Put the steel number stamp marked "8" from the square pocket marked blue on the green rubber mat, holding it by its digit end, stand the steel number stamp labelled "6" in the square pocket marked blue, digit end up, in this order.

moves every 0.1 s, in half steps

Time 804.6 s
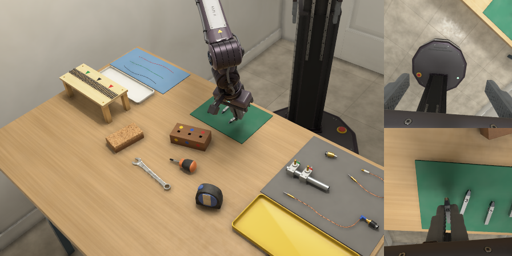C544 R520729495520594526417502556007e498636547 L581672536500600500401500516110e650567532

R534518512530502483500e592494421
R530524511524502487500e599512432
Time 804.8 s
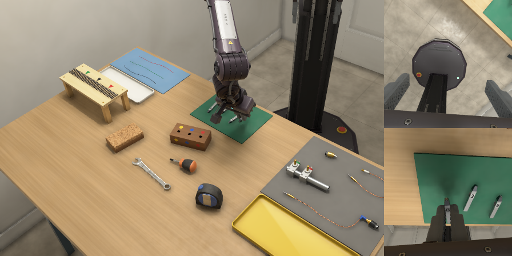C544 R524732496526590536418501557007e507635539 L581672536500600500401500516110e650567532

R524532509516502491500e599534449
R517532506508502495500e577536470
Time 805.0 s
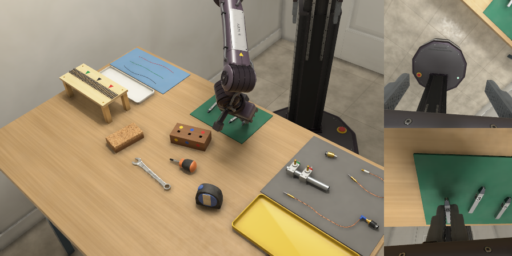C544 R526736497529587540419500558007e518638534 L582672536500600500401500517110e650567532

R509526505e545526487
R504516506e521512495
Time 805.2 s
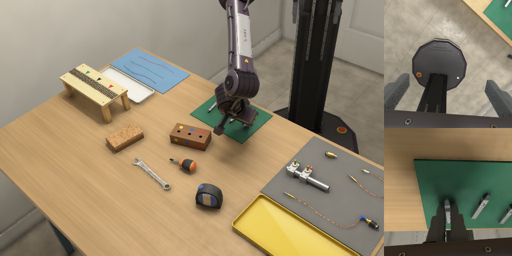C544 R526738496530586541419500558007e522641532 L581672536500600500401500516110e650567532

R504508508e509506499
hold
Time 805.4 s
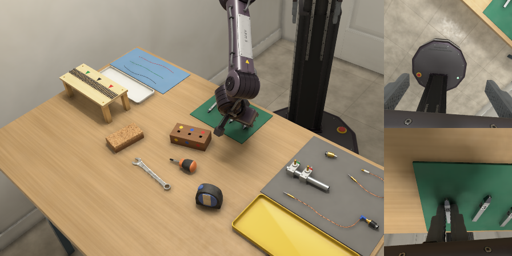C544 R526739496530586541419501558007e523641532 L581672536500600500401500516110e650567532

hold
hold
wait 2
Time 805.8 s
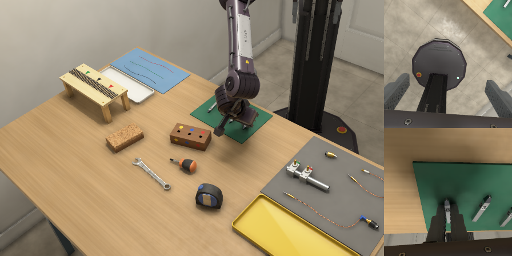C544 R526739496530586541419500558007e523641532 L581672536500600500401500516110e650567532

R505498510
hold
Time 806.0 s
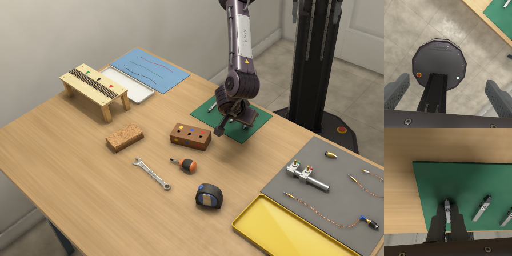C544 R526739497530586541419500558007e522641533 L581672536500600500401500516110e650567532

R505498510
hold
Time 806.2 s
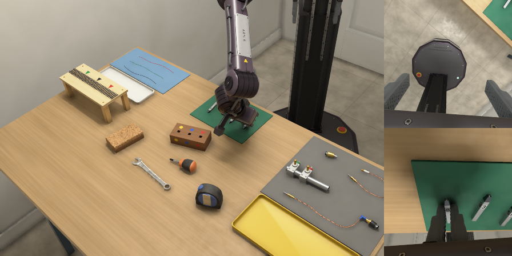C544 R526739497530586541419500558007e521641533 L581672536500600500401500516110e650567532

hold
hold
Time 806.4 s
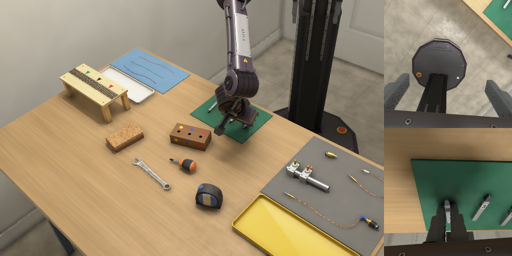C544 R526739497530586541419500558007e521641533 L581672536500600500401500516110e650567532

R502498505500500500515
hold
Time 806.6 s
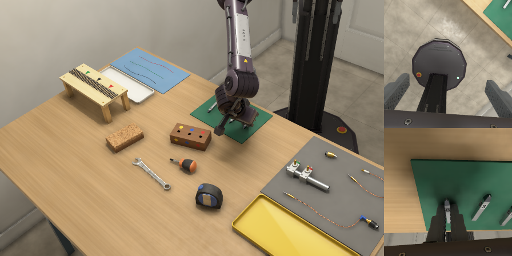C544 R526739497530586541419501558007e521641533 L581672536500600500401500516110e650567532

hold
hold
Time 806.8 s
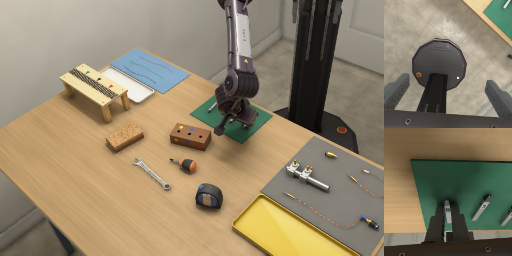C544 R526739497530586541419500558017e521641533 L581672536500600500401500516110e650567532

R504498506
hold
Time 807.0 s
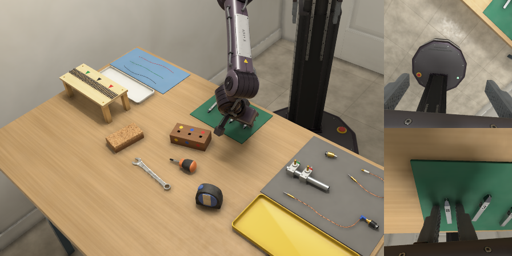C544 R526739497530586541419501558022e521641533 L581672536500600500401500516110e650567532

R504490506
R502476507e485478501
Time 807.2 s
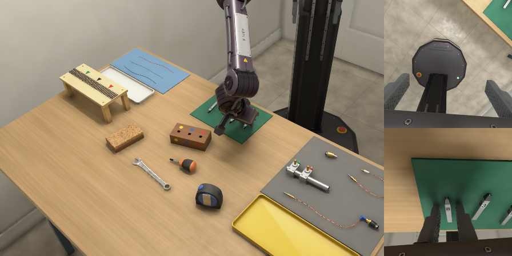C544 R527738497530586541419500558022e521640533 L581672536500600500401500516110e650567532

R493468512e468464507
R479466524e457460514
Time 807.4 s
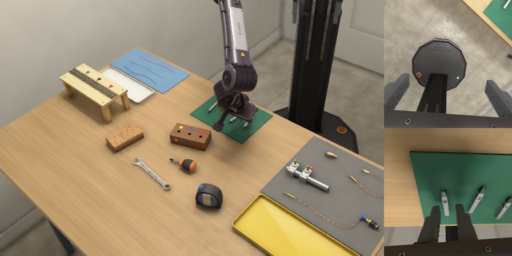C544 R525735498530586541419500558022e516636534 L581672536500600500401500516110e650567532

R460474539e449466524
R445486552
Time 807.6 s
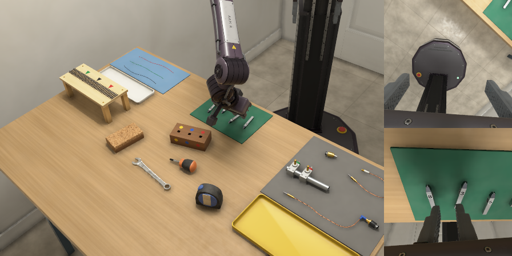C544 R520732503530587541419500558022e510632537 L581672536500600500401500516110e650567532

R436496560
R431500560
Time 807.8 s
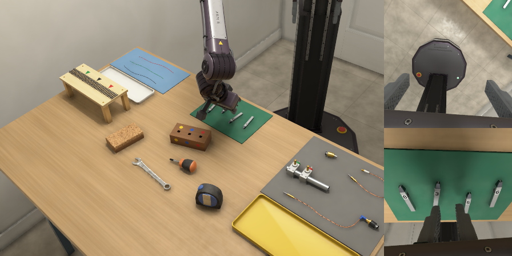C544 R512733509530587540419501558022e502630542 L581672536500600500401500516110e650567532

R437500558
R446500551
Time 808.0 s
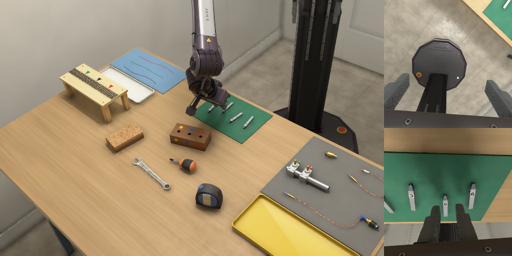C544 R504733515530586540419501558022e497629547 L581672536500600500401500516110e650567532

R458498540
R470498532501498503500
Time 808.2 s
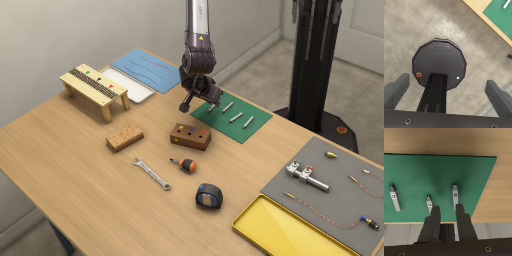C544 R500733519530586541419501558022e494629550 L581672536500600500401500516110e650567532

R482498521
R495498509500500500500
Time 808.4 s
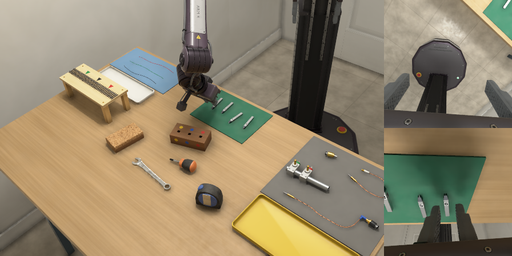C544 R498733520529587541418500558022e493628551 L581672536500600500401500516110e650567532

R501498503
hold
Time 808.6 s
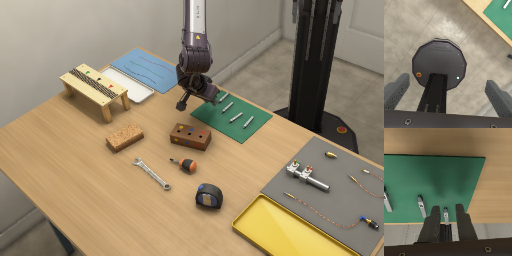C544 R498733520529586541418500558022e493628552 L581672536500600500401500516110e650567532

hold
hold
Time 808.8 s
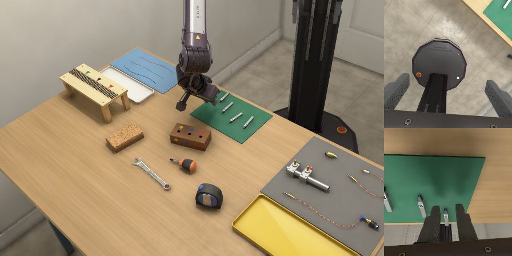C544 R498733520529586541418500558022e493628552 L581672536500600500401500516110e650567532

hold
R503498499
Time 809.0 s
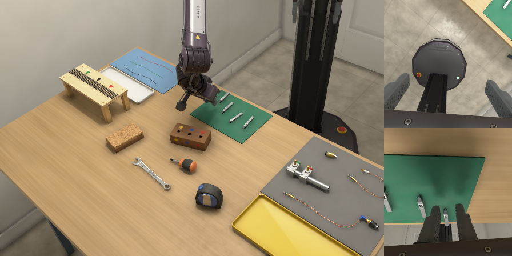C544 R498733520529586541418500558022e493628552 L581672536500600500401500516110e650567532

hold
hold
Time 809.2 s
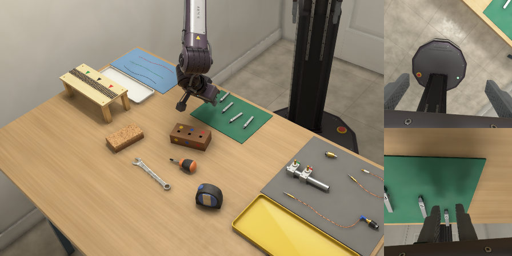C544 R498733520529586541418500558022e493629551 L581672536500600500401500516110e650567532

hold
R509498510
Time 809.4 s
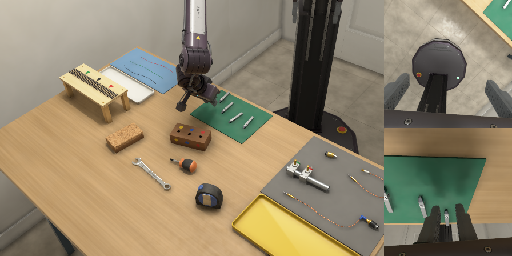C544 R498733520529586541418500558022e493629551 L581672536500600500401500516110e650567532

R519498519
R526496528500502500500
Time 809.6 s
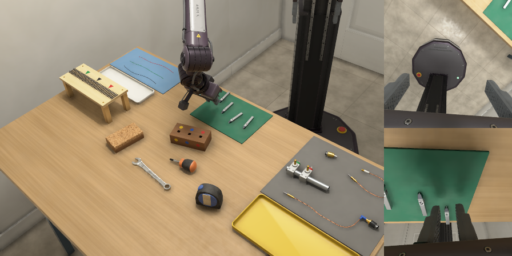C544 R500733522529586541419500558022e492628553 L581672536500600500401500516110e650567532

R531496537e478492526
R535498538500504500500e480490527
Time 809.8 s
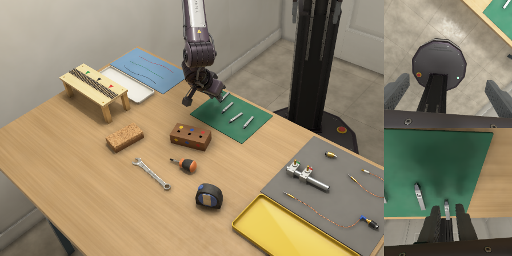C544 R504733526530586541419500559022e489627557 L581672536500600500401500516110e650567532

R535498538e481496529
R529498532500502500500
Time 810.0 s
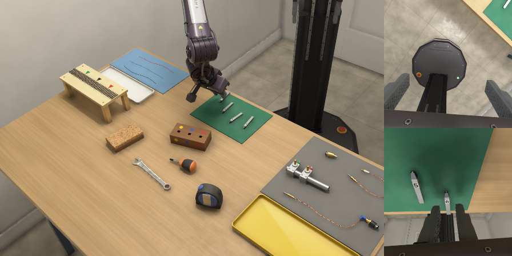C544 R507733530530586540420500560022e486626561 L581672536500600500401500517110e650567532

R522498523
R512498513
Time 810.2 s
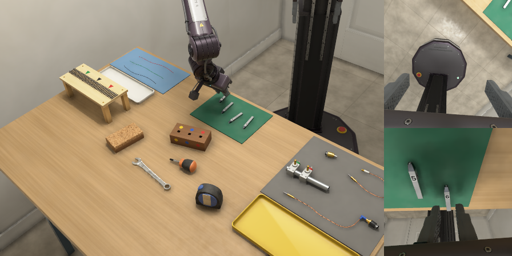C544 R509733532530587540420500560022e485626563 L581672536500600500401500516110e650567532

hold
hold
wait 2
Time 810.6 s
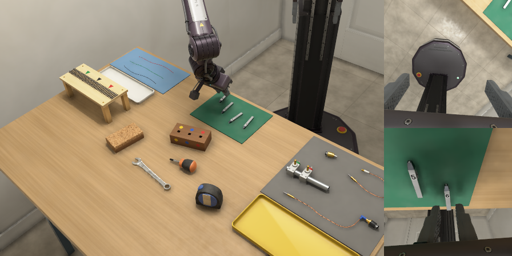C544 R509733532530586540420500560022e485626563 L581672536500600500401500516110e650567532

R501510503
R500524500
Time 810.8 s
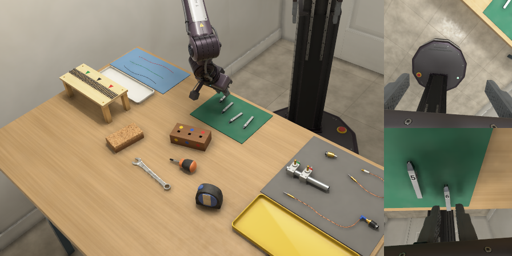C544 R509734532530586540420500560022e485627563 L581672536500600500401500516110e650567532

R500526500
R502520501
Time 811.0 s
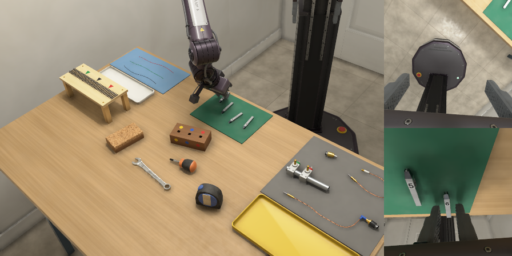C544 R509737532530586540420500560022e486629562 L581672536500600500401500516110e650567532

R501512503
R502504501499502502500
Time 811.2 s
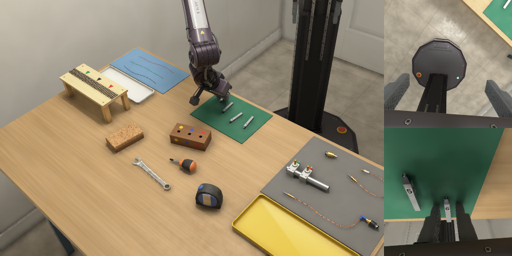C544 R509739532530586540420500560022e486629561 L581672536500600500401500516110e650567532

hold
hold
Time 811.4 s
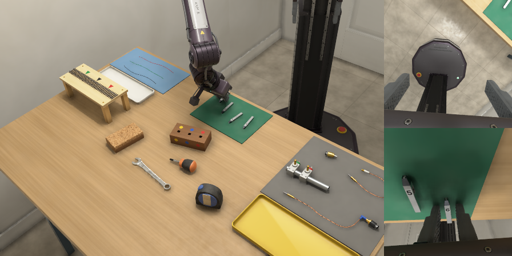C544 R509739532530587540420500561022e486630561 L581672536500600500401500516110e650567532

hold
R501500503500500500478
hold
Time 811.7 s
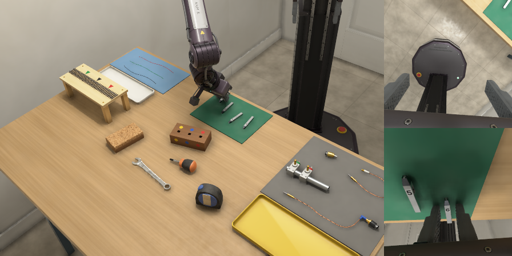C544 R509739532530586540421500561022e486630561 L581672536500600500401500516110e650567532

hold
hold
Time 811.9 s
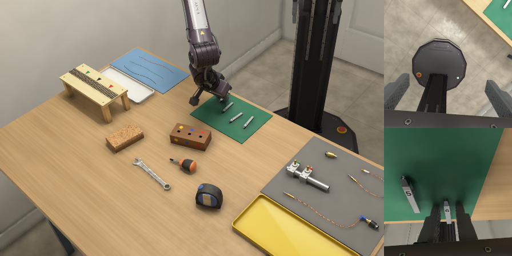C544 R509739532530586540421500561022e486630561 L581672536500600500401500516110e650567532

hold
hold
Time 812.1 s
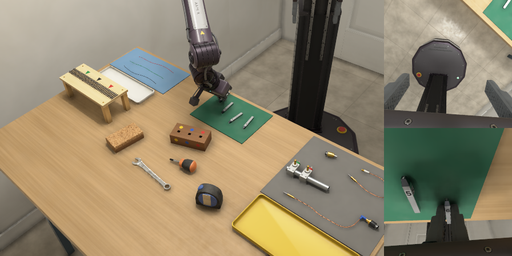C544 R509739532530586540420500561007e486630561 L581672536500600500401500516110e650567532

hold
hold
R502490501
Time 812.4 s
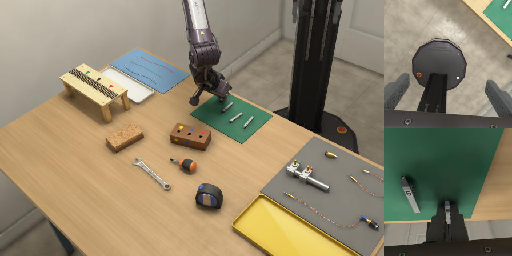C544 R509739532530586540420500561007e486630561 L581672536500600500401500516110e650567532

R502476501
R504466501
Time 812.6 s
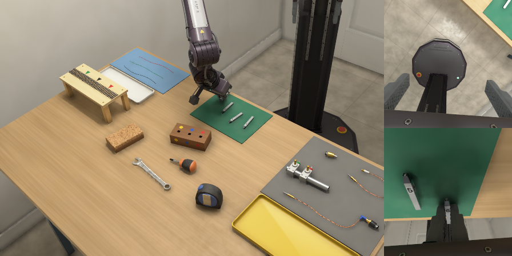C544 R509737532530587540420500561007e485629562 L581672536500600500401500516110e650567532

R503462503
R501470503
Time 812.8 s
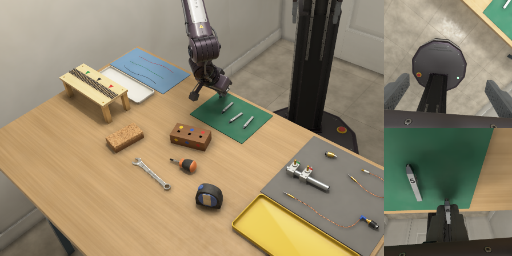C544 R509733532530587540420500561007e484627564 L581672536500600500401500516110e650567532

hold
hold
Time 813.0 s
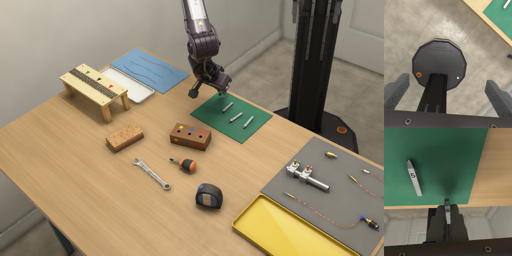C544 R509732532530587540421500561007e484626564 L581672536500600500401500516110e650567532

hold
R504498501
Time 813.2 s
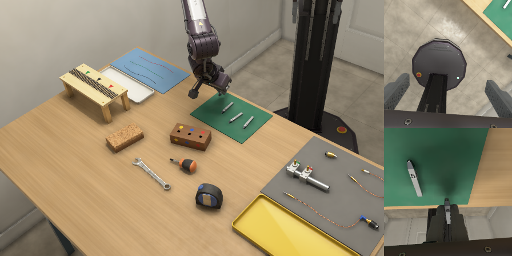C544 R509732532530586540420500561007e484626564 L581672536500600500401500516110e650567532

R502496501497500501500
R496488492490498505500
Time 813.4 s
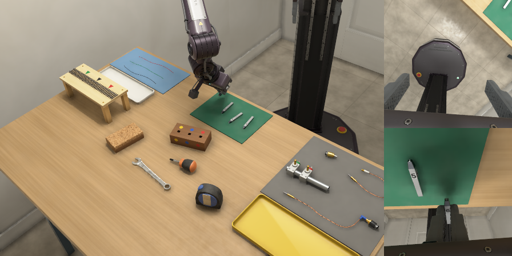C544 R509732532530587540420500561007e484626564 L581672536500600500401500516110e650567532

R492478482481496510500
R487472476476496515500e484476533
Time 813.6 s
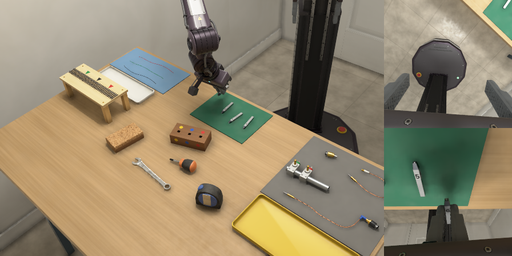C544 R507730530526590534420501559007e482624568 L581672536500600500401500516110e650567532

R484472473472496518500e485478537
R483472470470496519500e485484541
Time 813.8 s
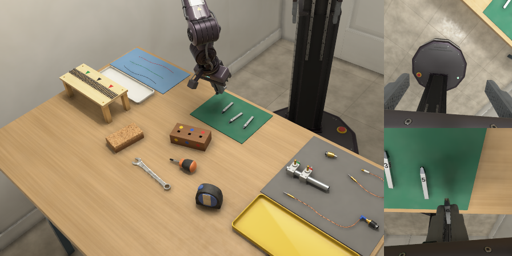C544 R505727527520595524419502558007e480622572 L581672536500600500401500516110e650567532

R484474469467496520500e484488545
R482476468467496520500e487490542
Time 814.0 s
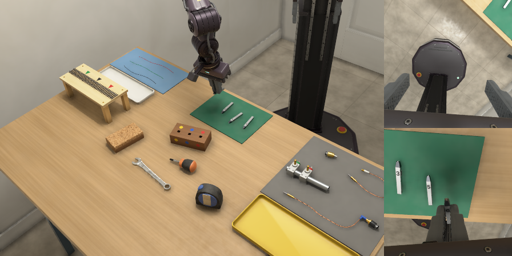C544 R503724523512598512417503556007e478620578 L581672536500600500401500516110e650567532

R482478468470496519500
R481480465468494518500
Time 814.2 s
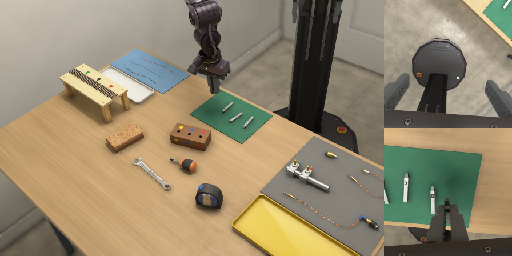C544 R501722519505600501416504555007e477619582 L581672536500600500401500516110e650567531

R481482465468494518500
R479482465468496518500
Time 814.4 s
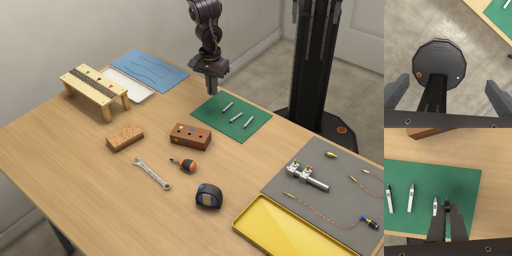C544 R499720515499599489415505552007e476620586 L581672536500600500401500516110e650567531

R479484463467496520500
R479488463469496521500
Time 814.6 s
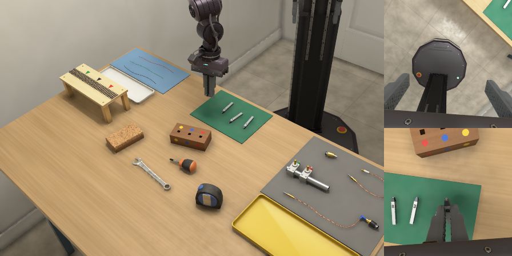C544 R496718511492597476414505550007e476621590 L581672536500600500401500516110e650567531

R478492462470496519500
R478494460468494518500
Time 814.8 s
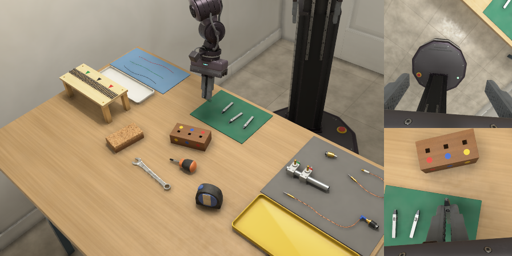C544 R494718506485593465413504548007e475622593 L581672536500600500401500516110e650567531

R478494460468494518500
R478496460467494520500
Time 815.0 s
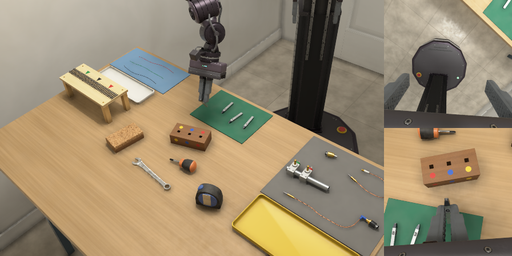C544 R491717502480586454411504546007e475623595 L581672536500600500401500516110e650567531

R478498460467496520500
R478498460468496518500e499516508
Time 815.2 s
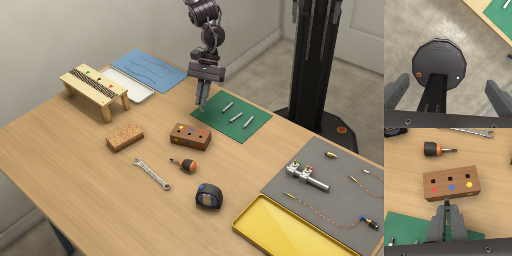C544 R488717497475578444410503544007e475624596 L581672536500600500401500516110e650567531

R476498460468494518500e501520503
R476500460467494520500
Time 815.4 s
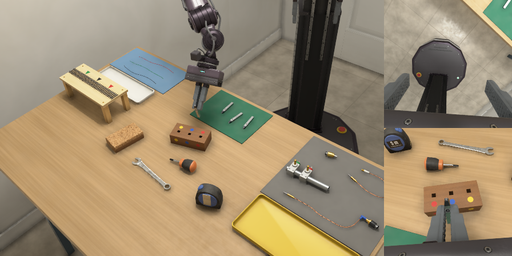C544 R486717492471570434409502542007e475626597 L581672536500600500401500516110e650567532

R476498460468494518500
R479502463473496516500
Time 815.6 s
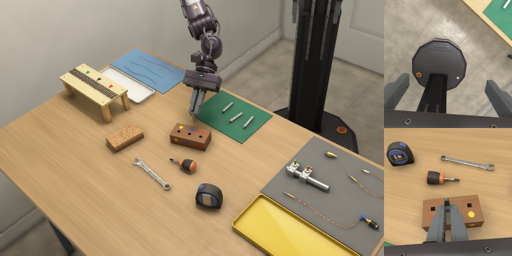C544 R483717488468559426409500540007e475628594 L581672536500600500401500516110e650567532

R482508468481496512500
R489512477489498507500
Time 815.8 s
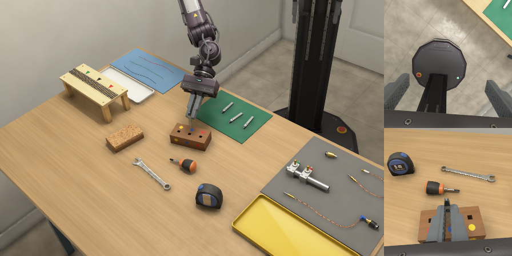C544 R480718484466552422408499539007e476630590 L581672536500600500401500516110e650567532

R498514489495498502500
R501508498
